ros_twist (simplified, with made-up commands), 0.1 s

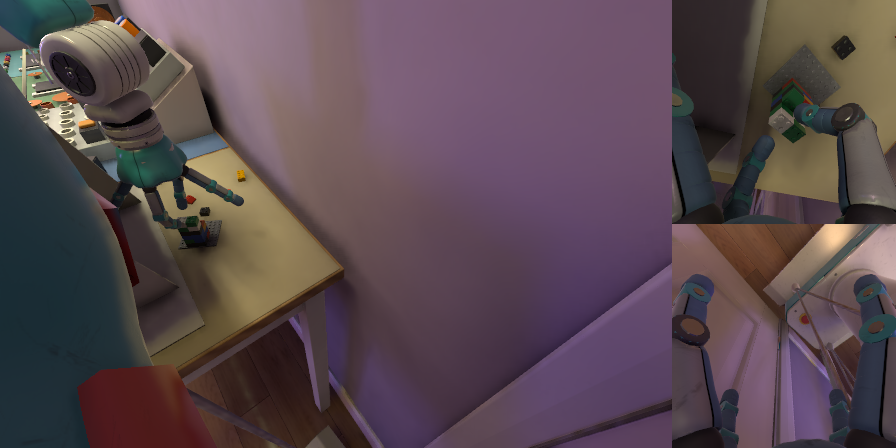R 122 -222 671, -1 0 -100, 0 100 0, 126, tips 0 -73 123, 72 0 123, 0 72 123, -72 0 123. L 178 476 878, 0 0 -100, 58 82 0, 27, tips 0 20 123, 96 0 109, 0 -21 123, -96 0 109. Base. Head 47 45. Camera 131 60 1187, 48 52 -71, 73 -68 0

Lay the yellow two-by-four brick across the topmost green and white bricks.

right_twist: {linear: {x: 0.000, y: 0.000, z: 0.000}, angular: {x: 0.00, y: 0.00, z: 0.00}}
right_gripper: {position: 0.126}
right_thumb: {thumb_x: 0.000, thumb_y: 0.000, thumb_z: 0.000}
right_index: {index_x: 0.000, index_y: 0.000, index_z: 0.000}
right_middle: {middle_x: 0.000, middle_y: 0.000, middle_z: 0.000}
right_ring: {ring_x: 0.000, ring_y: 0.000, ring_z: 0.000}
left_twist: {linear: {x: 0.039, y: 0.030, z: 0.055}, angular: {x: 0.01, y: 0.00, z: 1.17}}
left_gripper: {position: 0.021}
left_thumb: {thumb_x: 0.000, thumb_y: -0.033, thumb_z: -0.017}
left_index: {index_x: 0.000, index_y: 0.000, index_z: 0.000}
left_middle: {middle_x: 0.000, middle_y: 0.060, middle_z: -0.030}
left_ring: {ring_x: 0.000, ring_y: 0.000, ring_z: 0.000}
cmd_vel: {linear: {x: 0.000, y: 0.000}, angular: {z: 0.00}}
head: {pan: 0.00, tilt: 0.00}
